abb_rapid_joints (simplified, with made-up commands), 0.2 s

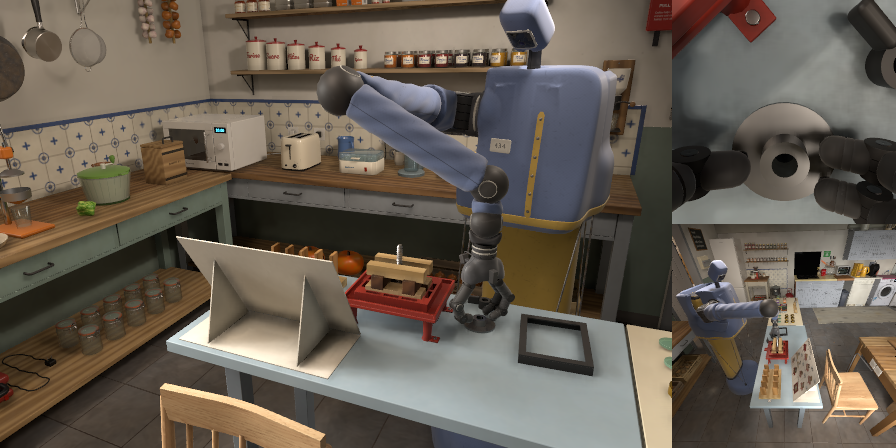R joints 104 11 -119 122 -60 -2 50, 542 50 859, 0 0 -100, -83 56 1, 43, tips 0 -33 159, 15 32 160, -15 31 160. Torso joints 710. Base. Camera 1665 417 1520, -76 -55 -33, -58 81 -3
MoveAbsJ [103.9,11.3,-119.4,121.8,-60.2,-1.8,50.4], v10, fine, tool0;
g_MoveTo 42.5;
Set_thumb [0.0,-33.4,158.7];
Set_index [15.2,31.8,159.7];
Set_middle [-15.2,31.5,160.0];
Set_torso [710.0];
Set_base [0.0,0.0,0.0];

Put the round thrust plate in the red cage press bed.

MoveAbsJ [103.8,10.9,-120.2,121.6,-59.5,-2.3,50.4], v40, fine, tool0;
Set_index [15.2,31.6,159.7];
Set_middle [-15.2,31.2,160.0];
